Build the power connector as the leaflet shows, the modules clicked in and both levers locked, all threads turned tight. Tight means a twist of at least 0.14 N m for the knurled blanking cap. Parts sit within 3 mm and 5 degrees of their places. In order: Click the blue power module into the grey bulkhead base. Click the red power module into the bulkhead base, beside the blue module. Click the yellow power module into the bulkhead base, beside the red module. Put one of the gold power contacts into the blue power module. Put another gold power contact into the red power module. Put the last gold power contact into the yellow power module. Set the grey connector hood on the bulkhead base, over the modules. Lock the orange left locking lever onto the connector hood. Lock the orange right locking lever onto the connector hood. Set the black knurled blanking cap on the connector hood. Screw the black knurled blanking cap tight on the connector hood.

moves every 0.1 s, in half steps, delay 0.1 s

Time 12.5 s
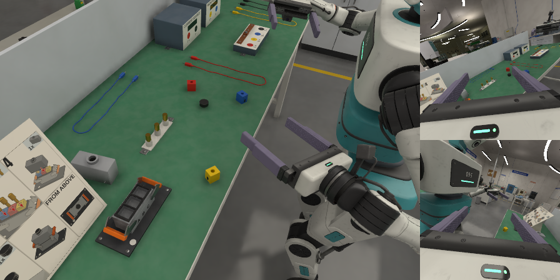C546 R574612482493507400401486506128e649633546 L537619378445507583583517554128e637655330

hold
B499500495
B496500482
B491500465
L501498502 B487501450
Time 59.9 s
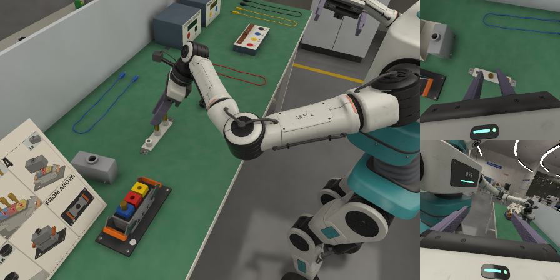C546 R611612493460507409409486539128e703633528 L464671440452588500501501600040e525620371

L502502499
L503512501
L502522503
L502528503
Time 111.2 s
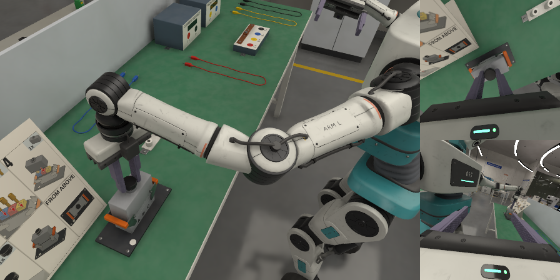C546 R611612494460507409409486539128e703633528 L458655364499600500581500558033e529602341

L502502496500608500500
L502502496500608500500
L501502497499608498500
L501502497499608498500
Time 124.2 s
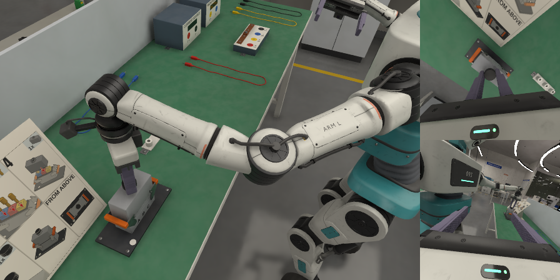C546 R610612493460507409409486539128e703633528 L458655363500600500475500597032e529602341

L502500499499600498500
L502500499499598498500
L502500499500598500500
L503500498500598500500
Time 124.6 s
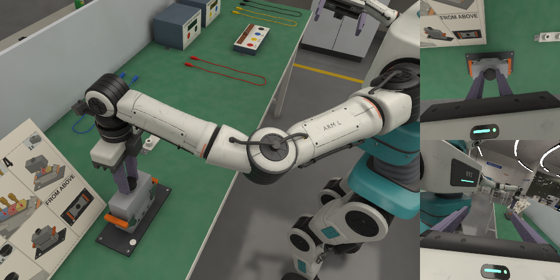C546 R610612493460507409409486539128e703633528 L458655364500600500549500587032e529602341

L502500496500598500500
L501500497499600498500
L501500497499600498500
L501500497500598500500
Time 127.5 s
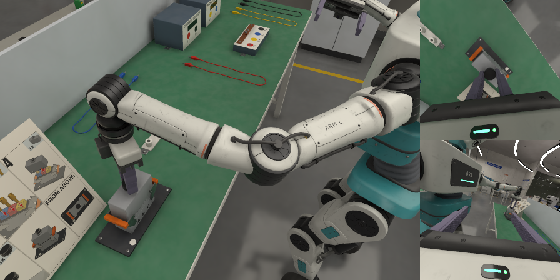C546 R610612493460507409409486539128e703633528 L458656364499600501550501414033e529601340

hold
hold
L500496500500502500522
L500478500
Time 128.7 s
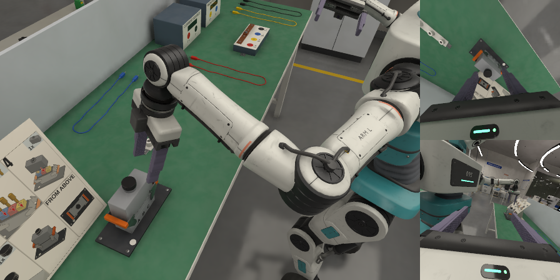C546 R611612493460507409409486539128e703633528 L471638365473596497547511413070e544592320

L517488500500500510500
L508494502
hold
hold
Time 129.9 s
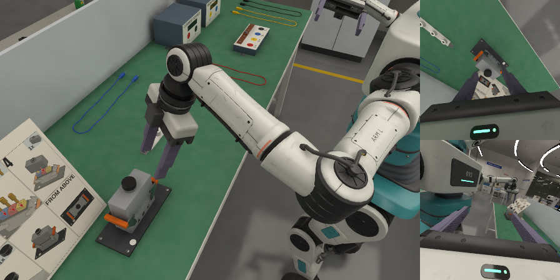C546 R611612493460507409409486539128e703633528 L473636365469595497547513413070e547591317

done
